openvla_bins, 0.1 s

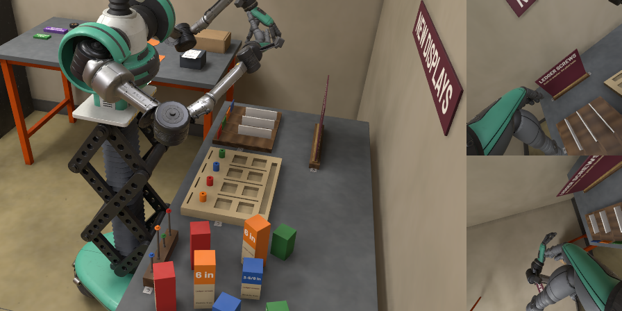R 82 -438 1539, -15 -91 39, 50 27 82, 96, tips 15 -12 123, 21 106 124, 4 106 125, -13 107 122, -28 104 102. L 113 -443 1819, -5 83 56, -97 -16 15, 96, tips 15 12 123, 21 -106 124, 4 -106 125, -13 -107 122, -28 -104 102. Base. Camera 1804, 5 -83 -56

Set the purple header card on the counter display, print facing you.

145 132 92 172 112 164 255 128 128 128 128 128 128 128 128 128 128 128 128 128 128 128 128 128 128 128 128 128 255 128 128 128 128 128 128 128 128 128 128 128 128 128 128 128 128 128 128
